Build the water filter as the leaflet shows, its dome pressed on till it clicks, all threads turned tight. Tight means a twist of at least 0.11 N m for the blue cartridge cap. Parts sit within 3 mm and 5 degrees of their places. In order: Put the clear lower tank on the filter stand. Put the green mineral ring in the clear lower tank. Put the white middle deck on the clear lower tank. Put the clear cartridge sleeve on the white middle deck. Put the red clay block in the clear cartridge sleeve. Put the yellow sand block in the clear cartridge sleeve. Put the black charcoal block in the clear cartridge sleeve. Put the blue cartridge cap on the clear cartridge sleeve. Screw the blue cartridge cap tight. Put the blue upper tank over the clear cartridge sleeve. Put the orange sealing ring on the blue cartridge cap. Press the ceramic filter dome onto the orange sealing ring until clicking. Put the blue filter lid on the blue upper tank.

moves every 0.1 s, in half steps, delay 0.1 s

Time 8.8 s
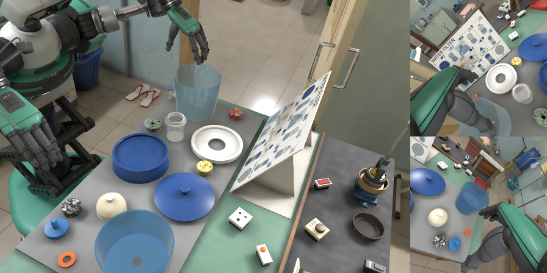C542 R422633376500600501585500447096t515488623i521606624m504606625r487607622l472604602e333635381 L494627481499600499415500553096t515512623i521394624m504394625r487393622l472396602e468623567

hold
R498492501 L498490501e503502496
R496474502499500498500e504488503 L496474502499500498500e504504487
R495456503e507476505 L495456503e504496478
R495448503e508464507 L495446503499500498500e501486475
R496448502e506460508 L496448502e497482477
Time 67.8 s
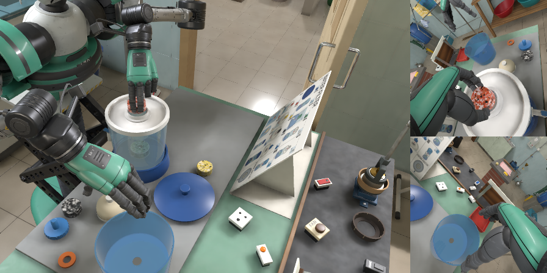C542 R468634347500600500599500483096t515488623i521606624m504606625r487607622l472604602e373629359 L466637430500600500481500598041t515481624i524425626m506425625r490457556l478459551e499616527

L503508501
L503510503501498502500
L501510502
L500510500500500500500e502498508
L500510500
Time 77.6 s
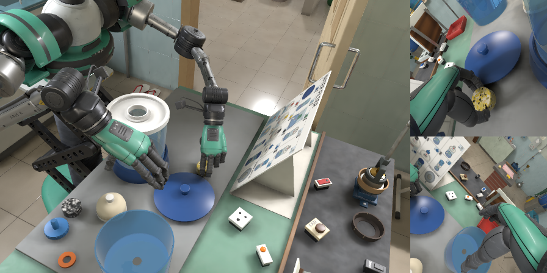C542 R475634364500600500599500483096t515488623i521606624m504606625r487607622l472604602e380629376 L518691424499600499497501600043t515483624i524425625m506426625r490460565l478460559e499643530

Li499508499m500507498r500500497
Lr500500497l501499498
Lr500500497l500500498
L500494500
L500470500r500500497l500500498
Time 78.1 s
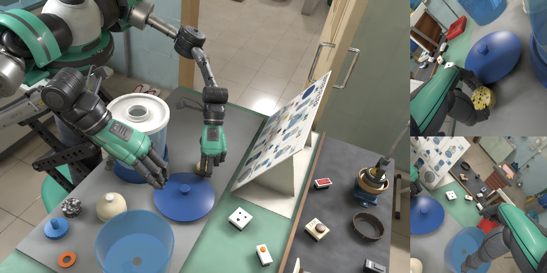C542 R475634364500600500599500483096t515488623i521606624m504606625r487607622l472604602e380629376 L518691424499600499497501600041t515482624i524425626m506425625r490460561l479459555e499643530

L497438499
L493406499500498500500r500499497l500499498e514456502
L487384500500494500500e515444500
L477376497500490500500e512444497
L468378497501488502500r499499499l500499499e507444492
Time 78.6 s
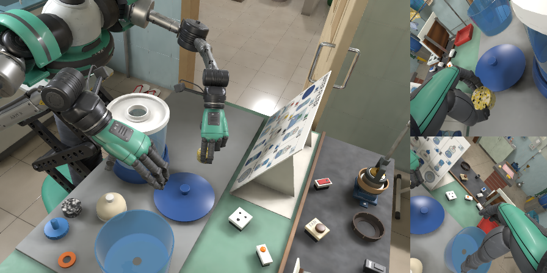C542 R475634364500600500599500483096t515488623i521606624m504606625r487607622l472604602e380629376 L516672424499600499495501600041t515482624i524425626m506426625r490459557l478459552e501635531

L456382496501488502500e506444489
L447386494500488500500e501444484
L430398497502488499500r500498499e498448481
L414410500500490500500e496450486
L396440508501494502500
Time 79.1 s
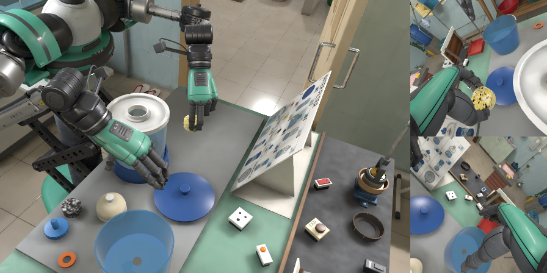C542 R475634364500600500599500483096t515488623i521606624m504606625r487607622l472604602e380629376 L503641423500600499484501599041t515482624i524425626m506426625r490458556l478458551e502620528

L387464517501496502500
L386492524
L394510529
L420520526e500500500
L448520517
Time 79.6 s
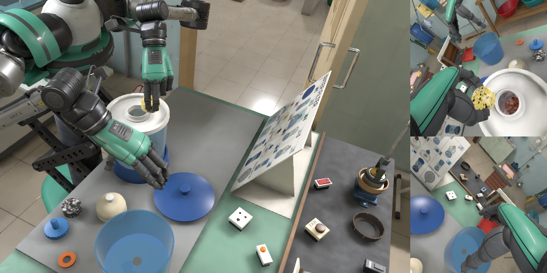C542 R475634364500600500599500483096t515488623i521606624m504606625r487607622l472604602e380629376 L474634428500600499480501598041t515482624i524425626m506426625r490457556l478458551e501615526

L477512508
L495504503
hold
hold
L500500500
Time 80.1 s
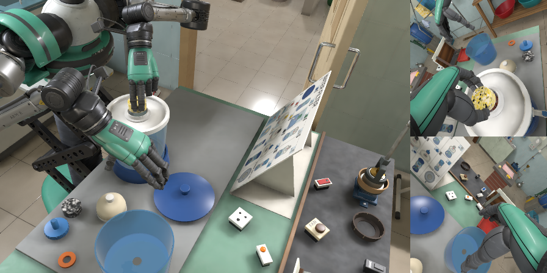C542 R475634364500600500599500483096t515488623i521606624m504606625r487607622l472604602e380629376 L467637430499600499480500598041t515482624i524425626m506426625r490457556l478458551e501615526

L500504500
L500508500
L500510500
L500510500
L500510500
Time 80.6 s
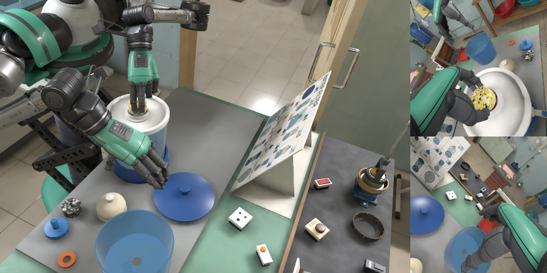C542 R475634364500600500599500483096t515488623i521606624m504606625r487607622l472604602e380629377 L467638430499600500480500598041t515482624i524425626m506426625r490457556l478458551e502616526

L500510500
L499510503
L499508503
hold
hold
